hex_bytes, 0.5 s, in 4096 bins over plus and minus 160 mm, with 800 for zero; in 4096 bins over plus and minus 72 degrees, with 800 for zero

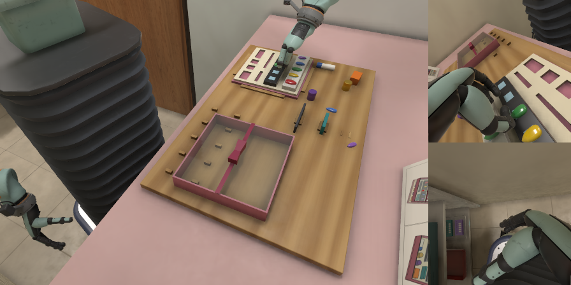R -427 704 312, 88 47 -3, -44 80 -41, 81, tips 13 -10 103, 18 89 104, 3 90 105. L 172 402 642, -18 98 7, 46 2 89, 11, tips 15 -23 91, 14 -57 92, 6 -36 62. Base. Camera 1255, -2 74 67, 100 2 0

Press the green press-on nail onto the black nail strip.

80080080080080080000080080080080080080080080080089080588C800800800DC4800800800800800800800800800800800800
